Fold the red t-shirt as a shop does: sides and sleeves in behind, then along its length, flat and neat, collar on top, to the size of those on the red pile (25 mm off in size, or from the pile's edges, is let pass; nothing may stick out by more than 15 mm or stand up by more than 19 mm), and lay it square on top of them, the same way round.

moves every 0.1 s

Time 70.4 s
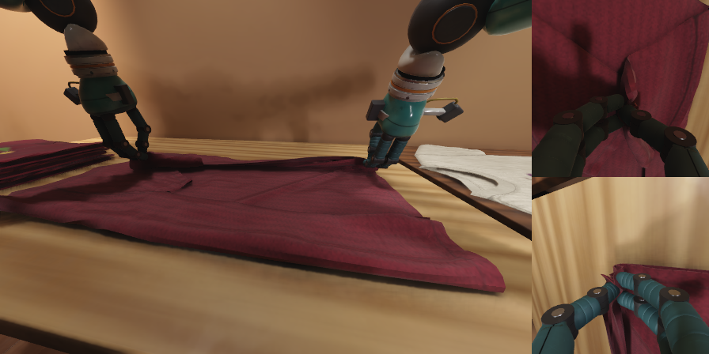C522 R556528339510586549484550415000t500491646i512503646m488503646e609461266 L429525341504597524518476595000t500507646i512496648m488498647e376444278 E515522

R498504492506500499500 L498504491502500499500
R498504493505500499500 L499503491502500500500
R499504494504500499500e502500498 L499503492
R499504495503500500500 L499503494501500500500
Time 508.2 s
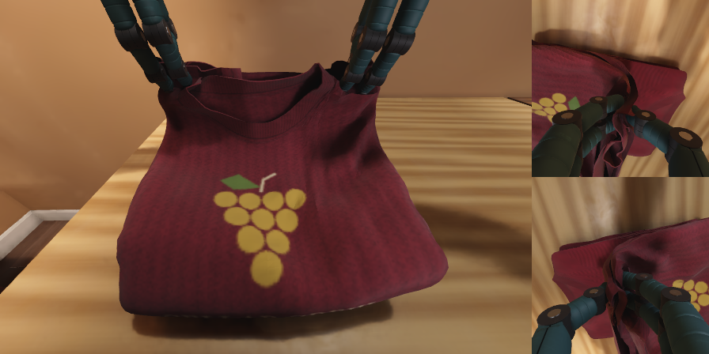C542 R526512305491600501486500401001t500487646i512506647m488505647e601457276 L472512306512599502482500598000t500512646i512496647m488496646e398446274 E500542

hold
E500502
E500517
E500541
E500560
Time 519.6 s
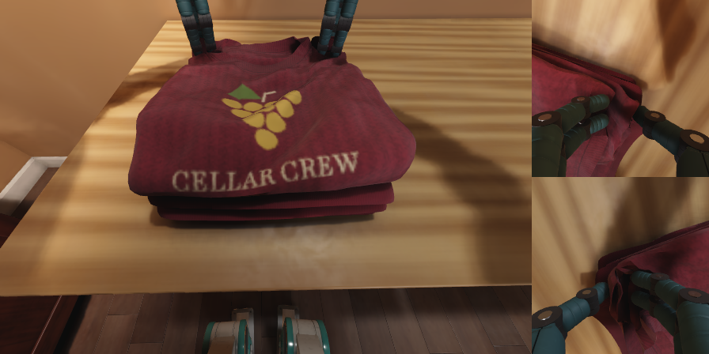C558 R527533339499600495474494404022t500481645i512520647m488519646e579465288 L470533340501600495468505595023t500521645i512480646m488480646e421458289 E500558

R501492501 L500492501501501500500
R501486502501498500500 L499485501501503500500i500500501
R501482501502497500500 L498481501501504500500
R501478500502496499500 L499478500501505500500t500505500i500494501m500494500
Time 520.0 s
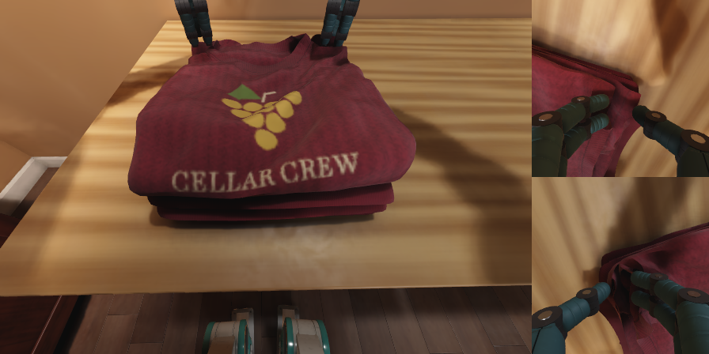C558 R528528339499600496477496403021t500481645i512519647m488519646e580462288 L470528340501600496471504596024t500521645i512480647m488480647e420455289 E500558

R500475499501495499500 L500476499501507501500
R500475496501494500500t500493500i500506500m500506500 L500475495501509501500i500495500m500495500
R501475492501493500500 L500476491502509500500
R501478489501493500500 L500478488502509500500
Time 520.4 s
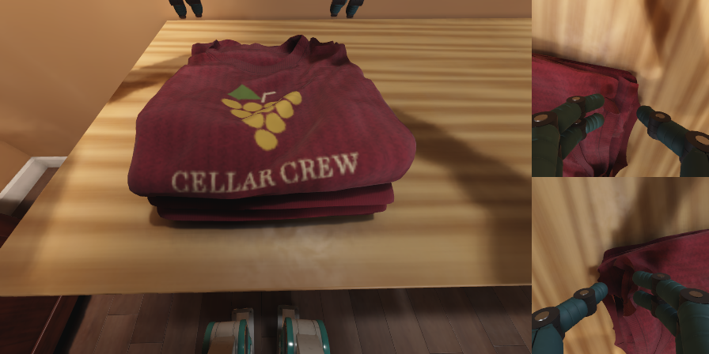C558 R528517338500600498486498401029t500476645i512522647m488522646e583456287 L470517338500600499483502599034t500526645i512475647m488475647e417448288 E500558

R500481488501493500500 L501481487501509500500
R500486489501494500500 L501485487500508500500
R500489491501495500500 L501489489501506500500
R500493493500496500500 L501493493501504500500
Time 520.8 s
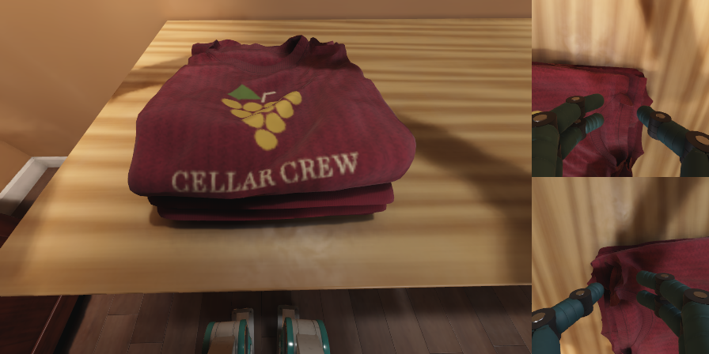C558 R528511333500600500495500400034t500474645i512525647m488525646e587452286 L471510333500600500495500600034t500526645i512475647m488475647e413444286 E500558

L500497497500502500500
hold
R500500500
L500500500
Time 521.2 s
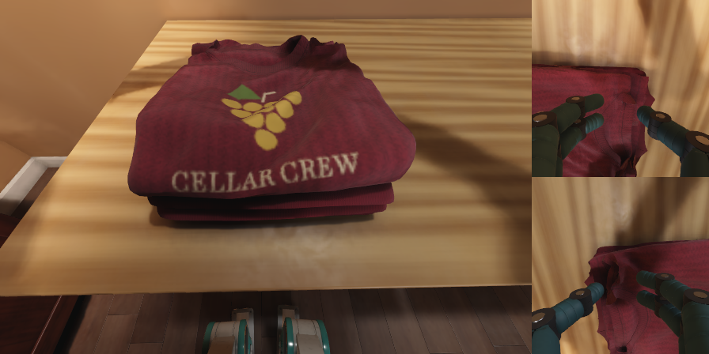C558 R528510332500600500497500400034t500474645i512525647m488525646e587452286 L471510332500600500497500600034t500526645i512475647m488475647e413443286 E500558

E500492
E500469
E500442
E500425
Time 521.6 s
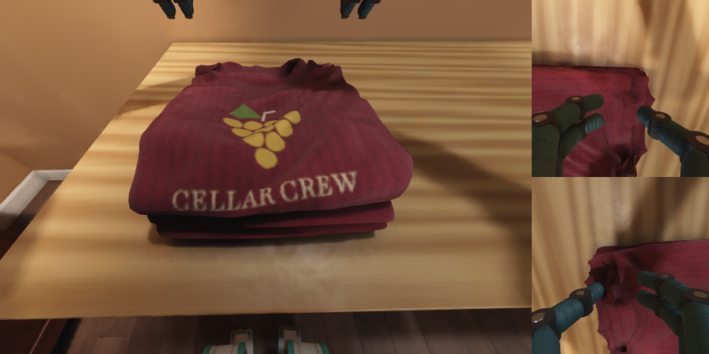C552 R528512330500600500497500400034t500474645i512525647m488525646e587454284 L470512330500600500496500600034t500526645i512475647m488475647e413446284 E500552

E500432
E500456
hold
hold
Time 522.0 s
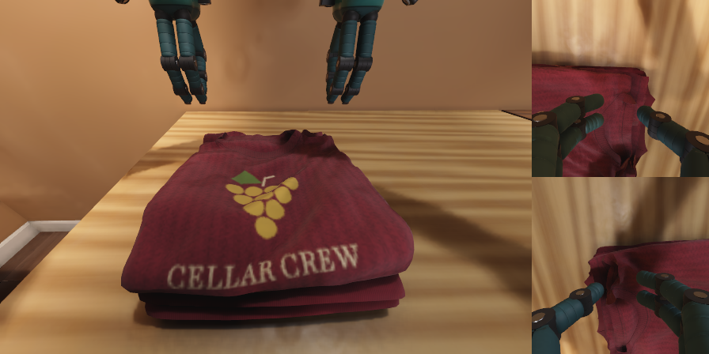C538 R528517327500600500497500400034t500474645i512525647m488525646e587459282 L470517327500600500496500600034t500526645i512475647m488475647e413451281 E500539

hold
hold
hold
hold
R497503501502501500500 L500504502502499500500
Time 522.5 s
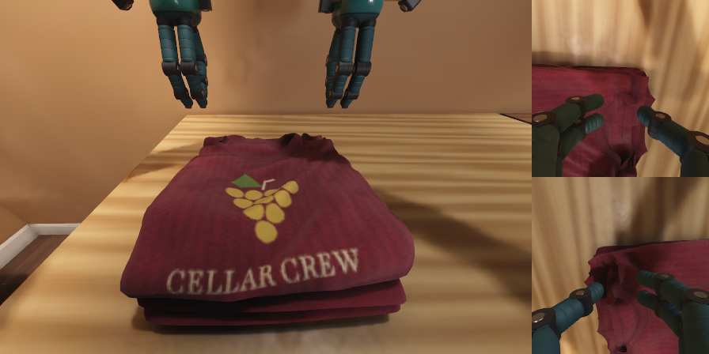C538 R528518328500600500497500400034t500474645i512525647m488525646e587460281 L470518328500600501496499600034t500526645i512475647m488475647e413451281 E500538

R494507502505503500500 L500508504505499500500
R493512502507504499500 L500513504507498501500
R493515502508504499500 L500516505508497501500
R493519502509505499500 L501520505509497501500e498503500
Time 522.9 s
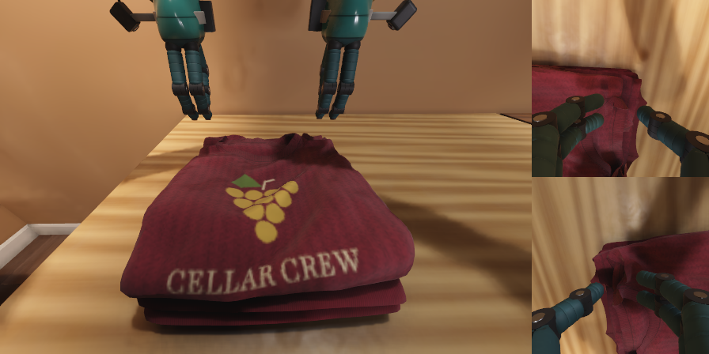C538 R525523329501599511491511401034t500474645i512525647m488525646e587461282 L470524330499599511493489599034t500526645i512475647m488475647e412453281 E500538

R494522502510506498500 L501523505510497500500
R495524502509505499500 L501524504510498500500
R497524502508504499500 L500524503508498500500
R499523501505503500500 L500522502504499500500
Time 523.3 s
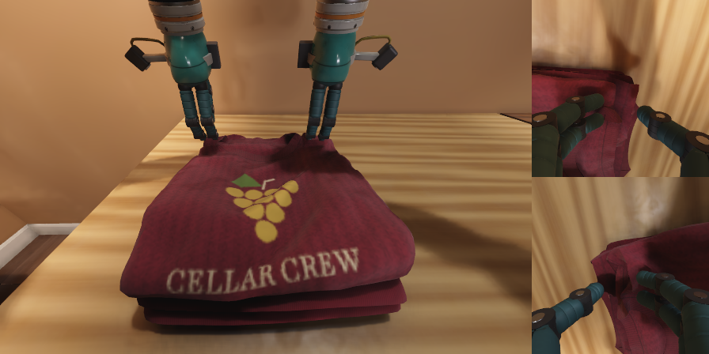C538 R523533330504597523484523404034t500474645i512525647m488525646e587466282 L471534332498597524490476597034t500526645i512475647m488475647e411456281 E500538

R500520502502501500500 L500519501
R500516502 L500516500
R500513501 L500512500
R500507501 L500506501
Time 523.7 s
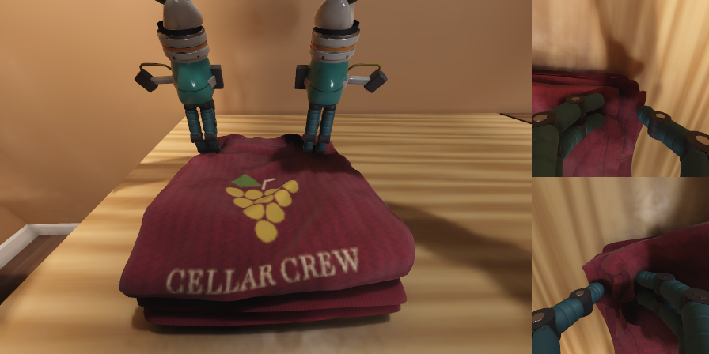C538 R523540330504597524484524404034t500474645i512525647m488525646e586470282 L471540332498597524490476596034t500526645i512475647m488475647e412460282 E500538

hold
Rm500501501
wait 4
R501500501
R501500503 L499500502
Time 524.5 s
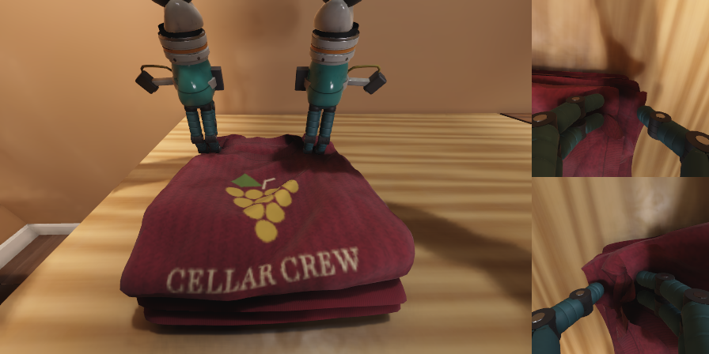C538 R523540331504597524484524404034t500474645i512525647m488525647e586470282 L470540332498597524490476597034t500526645i512475647m488475647e412460282 E500538

R501501505 L499501503
R501501506 L500501504
R501501507 L500500504
R501500508 L499500504
